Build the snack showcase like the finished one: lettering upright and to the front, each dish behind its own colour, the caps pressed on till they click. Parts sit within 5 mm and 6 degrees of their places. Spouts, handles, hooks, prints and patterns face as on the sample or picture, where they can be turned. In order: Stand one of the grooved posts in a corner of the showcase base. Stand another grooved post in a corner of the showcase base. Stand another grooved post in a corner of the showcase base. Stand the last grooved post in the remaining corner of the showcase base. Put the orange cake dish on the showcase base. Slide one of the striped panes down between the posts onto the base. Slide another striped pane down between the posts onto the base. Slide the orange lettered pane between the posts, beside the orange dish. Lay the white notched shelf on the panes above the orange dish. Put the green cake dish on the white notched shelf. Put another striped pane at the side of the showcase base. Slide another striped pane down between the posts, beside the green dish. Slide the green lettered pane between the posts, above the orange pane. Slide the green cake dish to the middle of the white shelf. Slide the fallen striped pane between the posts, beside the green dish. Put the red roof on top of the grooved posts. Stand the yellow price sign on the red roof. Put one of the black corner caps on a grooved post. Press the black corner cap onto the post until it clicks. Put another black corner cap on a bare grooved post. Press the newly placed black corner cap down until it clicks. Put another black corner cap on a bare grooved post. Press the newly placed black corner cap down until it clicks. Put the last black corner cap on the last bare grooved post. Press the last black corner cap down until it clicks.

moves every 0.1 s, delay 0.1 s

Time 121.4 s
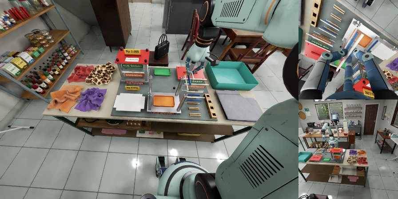C556 R552591351503600499400503505000t500491646i505504646m495504645e551513267

hold
hold
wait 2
R498504498
R497509497501501500500
R497513497
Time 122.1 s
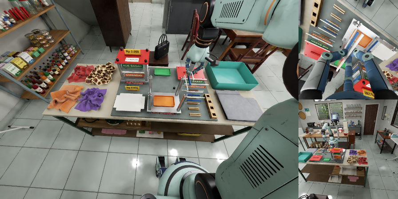C556 R552593350503600499400503505000t500491646i505504646m495504645e551512266

R499514498
R500513500
R500509500
R500508500
R500507500
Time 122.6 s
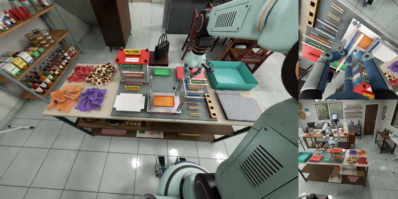C556 R551600350503600500400503506000t500491646i505504646m495504645e550513267

hold
R500501500
hold
hold
R500507500
R500516500
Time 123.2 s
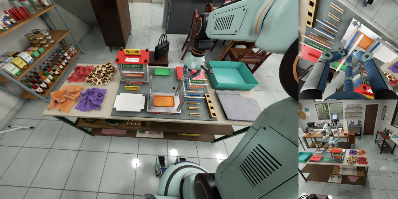C556 R551601350503600500400503506000t500491646i505504646m495504645e550513268

R500527500
R500535500
R500541500
R500542500
R500542500
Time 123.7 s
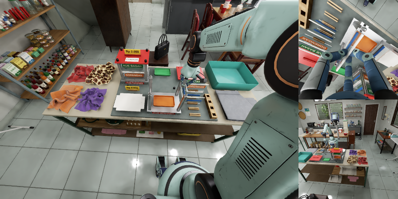C556 R551621350503600500400503505000t500491646i505504646m495504645e550517275

R500541499
R500540499
R501535500
R501528500
R500519500
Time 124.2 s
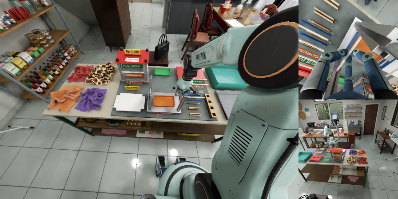C556 R551640350503600500400503505000t500491646i505504646m495504645e551523284

R500513500
R500510499
R500506500
hold
hold
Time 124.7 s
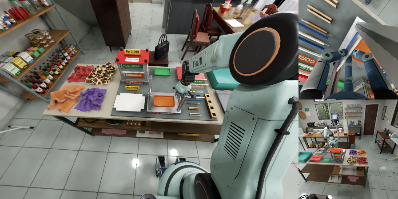C556 R551645350503600500400503505000t500490646i505504646m494505645e551524287

Rt500511495i487492492m512492492
Rt500501500i499500500m501500500
Rt500498500i502501500m498501500
R500502500t500496500i503502500m497502500
Rt500491500i509504500m492504500
Rt500489499i509504500m492504500
Rt500494500i508503500m492503501
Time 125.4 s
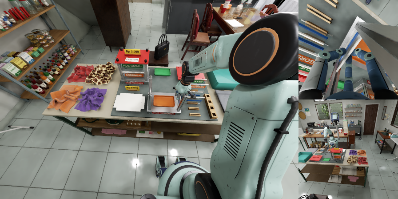C556 R551646350503600500400503505019t500480646i514509646m487509645e551524287

hold
hold
hold
hold
hold
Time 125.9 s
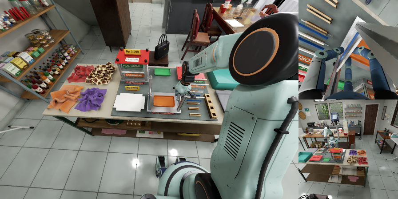C556 R551646350503600500400503505023t500480646i517510646m483510646e551524287

R500492500t500496500i504502500m496502500
R500483500500501499500
R500477500500503500500t500497500
R500473500500507500500
R500466500500512500500
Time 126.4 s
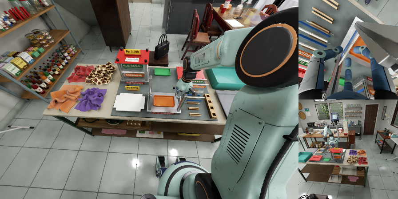C556 R551636350504600500401503511031t500476647i520512646m480512646e550521282

R501462501500516500500
R503463503500517501500
R505468504499518501500
R507473507500519500500
R509478509500519500500
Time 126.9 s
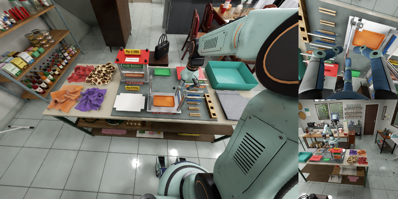C556 R554617352503600500411503546032t500476647i520512646m480512646e551517275

R512484511500519501500
R515491513500518501500
R518498515500518500500
R519503516500518500500
R522509518500519500500
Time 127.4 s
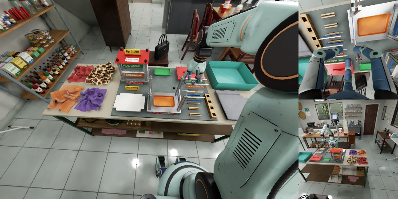C556 R563614360502600499432502574032t500476647i520512646m480512646e554520280

R525514521500519500500
R526520523501518500500
R527524524501518500500
R529526525501519500500
R530527525501519500500
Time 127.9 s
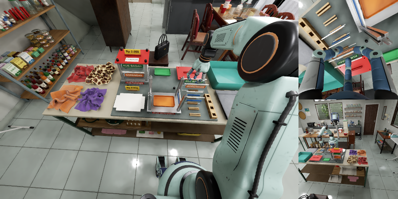C556 R578626373501600499462502593032t500476647i520512646m480512646e561531293

R531529526501518500500
R531532526501517500500
R528532523501517500500
R522531519501518500500
R514525512501516500500
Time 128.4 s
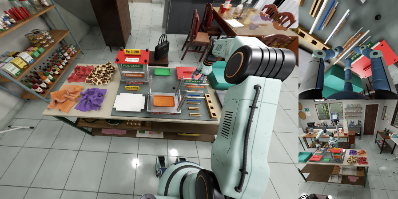C556 R592642385500600499495501600032t500476647i520512646m480512646e570549307

R507521506500514500500
R503519502500508500500
R501520501
R500518500
R499514500
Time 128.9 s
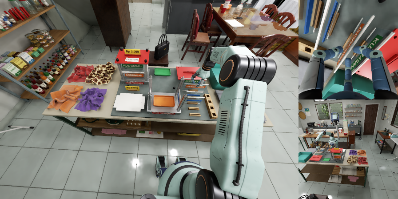C556 R593652386499600499505501600032t500476647i520512646m480512646e572556310

R500507500
R500503499
hold
hold
Rt500505500i497498500m504498500
hold
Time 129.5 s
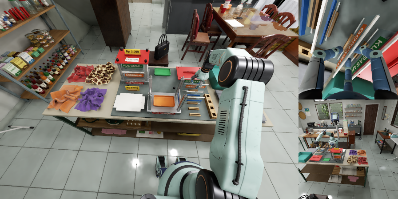C556 R593654386499600499505501600030t500477647i520512646m480512646e572557311

Rt500505500m504498500
Rt500505500i497498500m504498500
Rt500505500i497498500m504498500
Rt500505500i497498500m504498500
Rt500505500i496498500m504497500
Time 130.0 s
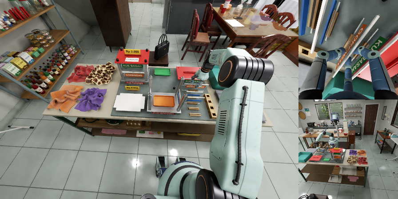C556 R593654386499600499505501600017t500485647i515509646m486508646e572557311

Rt500505500m504497500
Rt500505500i496498500m504497500
Rt500505500i496498500m504497500
Rt500499500m500500499
Rt500499499i496497500m499500499
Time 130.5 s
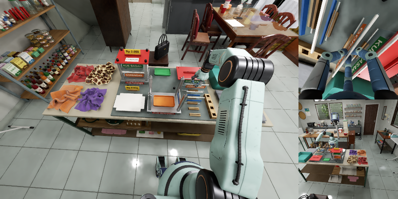C556 R593654386499600499505501600008t500490647i511507647m490507647e572557311

Ri496497500
Ri496497500
Ri495497500
Ri498498499m501500500
Rt500509495i489493492m510494494
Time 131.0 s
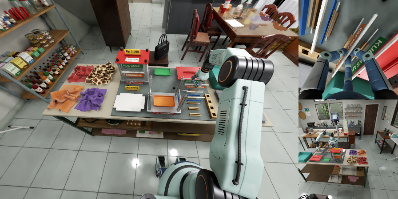C556 R593654386499600499505501600007t500488647i507505648m489507646e572557311

Rt500517490i481488484m519489487
Rt500521487i477485480m523486482
Ri479486482m521488484
Rt500519489i478486482
hold
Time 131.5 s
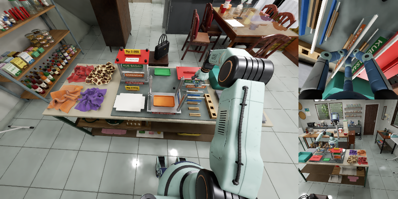C556 R593654386499600499505501600000t500490645i504504645m493504644e572557311

hold
R500492500
R500483500
R500474500
R500467500
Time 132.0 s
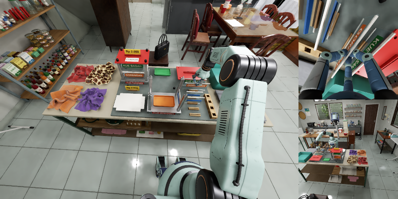C556 R593645386500600499505501600000t500491645i504504645m493504644e571554309

R500458500
R500450501
R500447500
R500449500
R498447499
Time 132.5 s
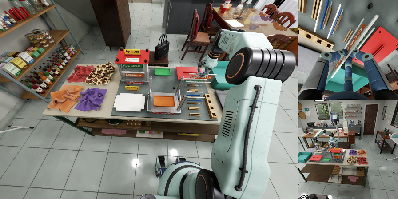C556 R593621386500600499505501600000t500491645i504504645m493504644e570546304

R496449497499500500500
R490449493
R484454489
R476459483
R469466478499500500500
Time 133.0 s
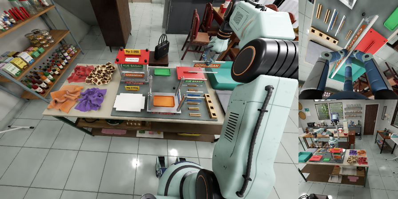C556 R584593379500600499505501600000t500491645i504504645m493504644e566536298

R463475473
R460484470
R458491468
R458495468
R458498469499500501500
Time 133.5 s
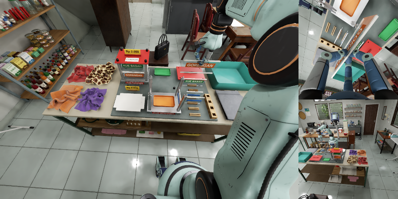C556 R565587365500600499505501600000t500491645i504504645m493504644e555520280

R457498469
R457498468
R458498469499500500500
R458499469
R458500469
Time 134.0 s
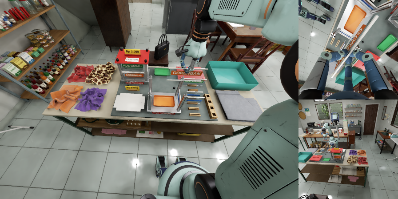C556 R541586347500600498505502600000t500491645i504504645m493504644e549511264

R463502472499500501500
R468505476
R476508483
R485509489499500501500
R492508494
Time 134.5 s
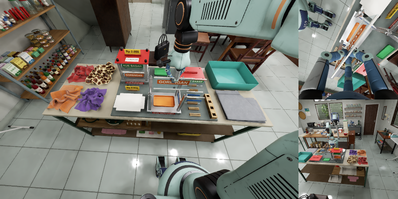C556 R526590335500600497505503600000t500491645i504504645m493504644e547509256

R496507498
R499505500
R500503500
hold
hold
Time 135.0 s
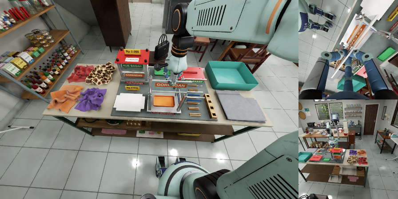C556 R525592335499600497505503600000t500491645i504504645m493504644e547509256

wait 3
R499507500
R498514500500499500500
R498516500
R499514500
R500512500
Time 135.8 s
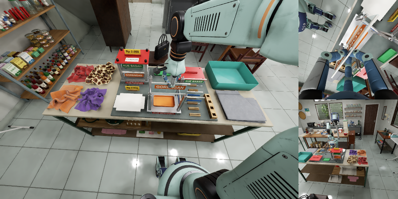C556 R524598335499600497504503600000t500491645i504504645m493504644e547509258

R501509500
R501505500
R500502499
hold
hold
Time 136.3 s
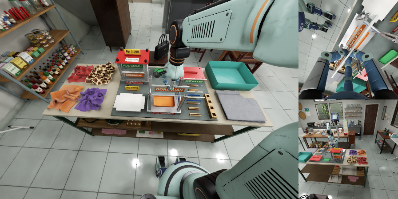C556 R525601335499600497504503600000t500491645i504504645m493504644e546510259

R500507501
R500516501
R500527500
R500535500
R500540500
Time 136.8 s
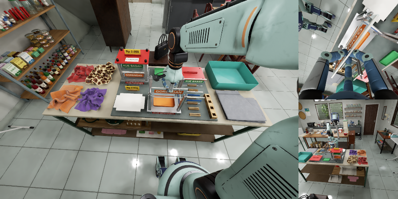C556 R524610335499600497504503600000t500491645i504504645m493504644e545511263

R501541500
R501542500
R500542499
R500539500
R500535500
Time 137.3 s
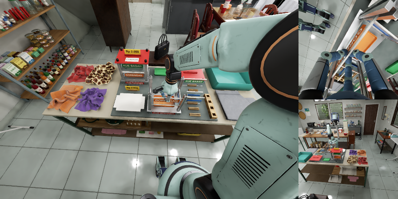C556 R524633335499600496504504600000t500491645i504504645m493505644e543517274

R500527500
R500519500
R500513500
R500510499
R500506499
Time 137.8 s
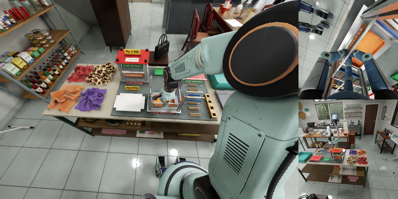C556 R524645335499600497504503600000t500491645i504504645m493505644e541520280

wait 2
Rt500510495i488492492m511493493
Rt500500499i499500500m501500500
Rt500498500i502501500m498501500
Rt500496500i503502500m497502500
Rt500492500i509504500m494503500
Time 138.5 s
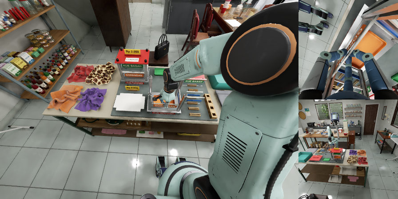C556 R524646335499600497504503600004t500488645i505506646m492506644e541520281

Rt500491501i511504501m494503502
Rt500494501m494503502
Rt500498501m496502502
Rm497501501
hold
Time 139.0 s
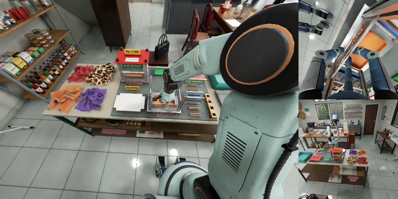C556 R524646335499600497504503600023t500480647i516510646m484510646e541520281

Ri501500500
hold
hold
R500494500
R500487500
R500479500
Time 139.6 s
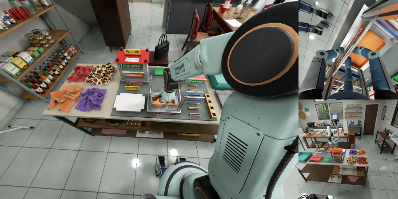C556 R525642335499600497504503600023t500480647i517510646m483510646e542519279

R500473500
R500470500
R500471500
R500478500
R500487500
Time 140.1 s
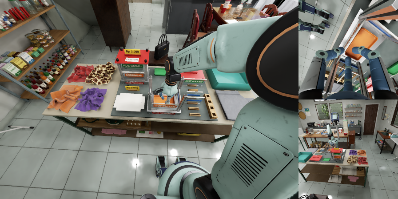C556 R525628335499600497504503600023t500480647i517510646m483510646e544515271

R500493501
hold
hold
hold
B498502500
B492505500
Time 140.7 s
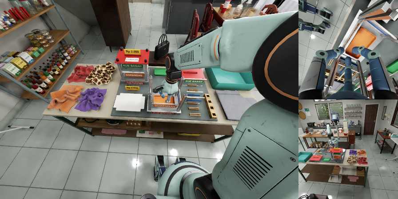C556 R524627335499600497504503600023t500480647i517510646m483510646e544514270

R499500499 B484510500
B476516500
B468521500
B461526499
B456530499
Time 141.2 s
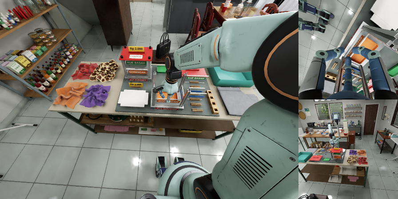C556 R524627335499600496504504600023t500480647i517510646m483510646e543514269

B452532500
B448534500
B447536499
B447536499
B447536500
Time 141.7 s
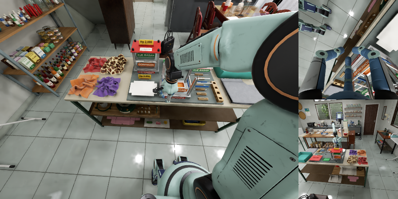C556 R525627335499600497504503600023t500480647i517510646m483510646e546514273

B449534500
B452532499
B456529499
B462525500
B468521500
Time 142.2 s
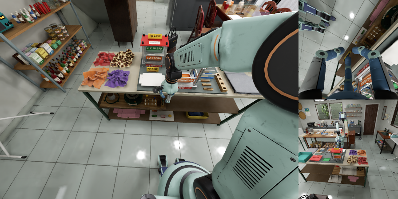C556 R525627335499600497504503600023t500480647i517510646m483510646e545514272

B476516500
B484511500
B492506500
hold
hold
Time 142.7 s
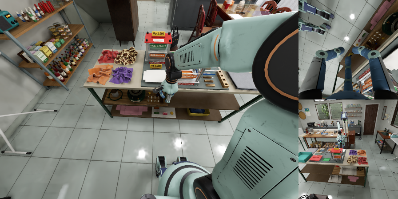C556 R525627335499600497504503600023t500480647i517510646m483510646e544514270

hold
hold
R499500500
R499502505503500502500
R498505510506501503500
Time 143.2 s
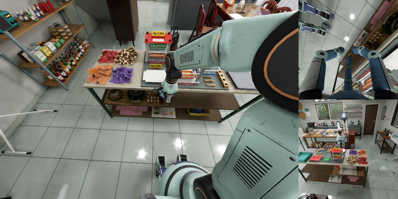C556 R524628336497600500504500600023t500480647i517510646m483510646e544514270

R497508515511501505500
R496511519514502507500
R495512523517502507500
R495513526518502506500
R494514527519502505500
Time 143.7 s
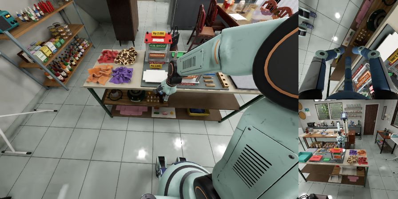C556 R521634348487596524508476597023t500480647i517510646m483510646e544515271

R493515528519502504500
R493516529519502502500
R493516529519502500500
R492517529520502498500
R492516529520502497500
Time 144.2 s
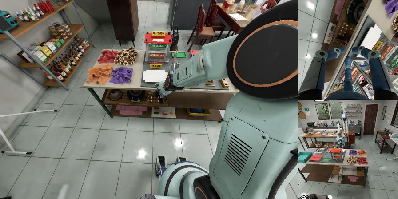C556 R517643366487580559512442581023t500480647i517510646m483510646e541521281

R492516528519503495500
R492516528519503494500
R492516527518503493500
R492516526518503493500
R493514523517503493500
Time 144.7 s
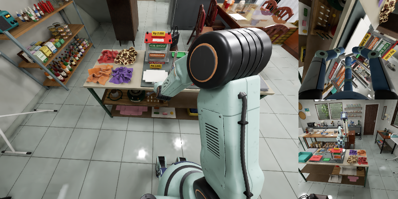C556 R514649380497559581508420559023t500480647i517510646m483510646e532535296

R493513521516503492500
R495511517512502494500
R497510515508501496500
R499510515504501498500
R500512516
